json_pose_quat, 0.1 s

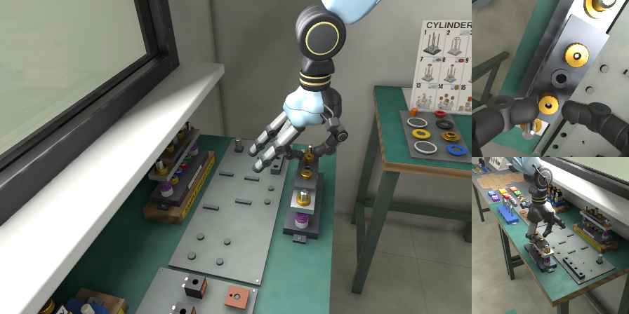R 729 -72 119, 0 0 -100, 84 55 0, 22, tips 0 -24 158, 30 125 157, 0 22 160, -30 124 157. Camera 611 511 561, 37 -71 -60, -90 -42 -7
{"arm": {"position": [0.729, -0.072, 0.119], "rotation": [0.000, -0.476, -0.879, -0.001], "gripper": 0.022, "thumb": [0.000, -0.024, 0.158], "index": [0.030, 0.125, 0.157], "middle": [0.000, 0.022, 0.160], "ring": [-0.030, 0.124, 0.157]}}

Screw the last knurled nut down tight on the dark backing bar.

{"arm": {"position": [0.729, -0.071, 0.119], "rotation": [0.000, -0.274, -0.962, -0.001], "gripper": 0.013, "thumb": [0.000, -0.019, 0.158], "index": [0.030, 0.124, 0.158], "middle": [0.000, 0.017, 0.160]}}
